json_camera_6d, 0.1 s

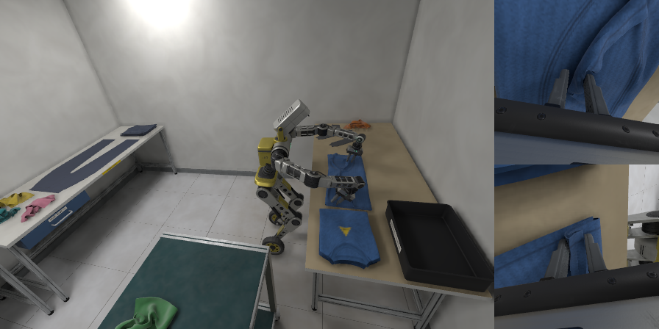R 573 244 1508, -45 66 61, -85 -51 -7, 24. L 827 -32 1861, -14 80 59, -96 -26 13, 24. Base. Camera 1913, -13 -83 -54
{"right": {"position": [0.573, 0.244, 1.508], "rotation": [-0.263, 0.550, -0.793, -0.855, -0.514, -0.073], "gripper": 0.024}, "left": {"position": [0.827, -0.032, 1.861], "rotation": [-0.257, 0.546, -0.798, -0.956, -0.263, 0.128], "gripper": 0.024}, "base": [0.000, 0.000, 0.000]}

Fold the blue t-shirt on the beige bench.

{"right": {"position": [0.578, 0.244, 1.506], "rotation": [-0.263, 0.549, -0.793, -0.870, -0.491, -0.052], "gripper": 0.024}, "left": {"position": [0.833, -0.032, 1.859], "rotation": [-0.256, 0.552, -0.793, -0.961, -0.234, 0.147], "gripper": 0.024}, "base": [0.000, 0.000, 0.000]}
